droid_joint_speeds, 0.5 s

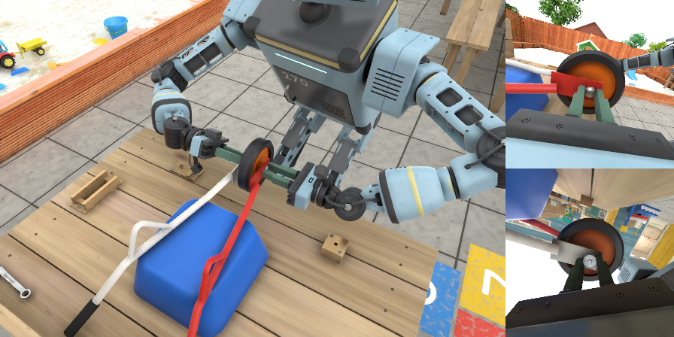R joints 87 35 -66 100 -35 42 -113, 472 29 134, -16 99 0, -85 -14 -51, 23. L joints -53 118 56 118 35 35 -144, 459 114 133, 16 -99 0, -99 -16 1, 20. Torso joints 295. Base. Camera 972 479 758, -55 -45 -70, -63 77 0

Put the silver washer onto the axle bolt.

[0.00, -0.02, -0.01, 0.00, -0.01, -0.01, 0.00, 0.81, 0.00, 0.00, 0.00, 0.00, 0.00, 0.00, 0.00, 0.85, 0.000, 0.000, 0.000, 0.000]
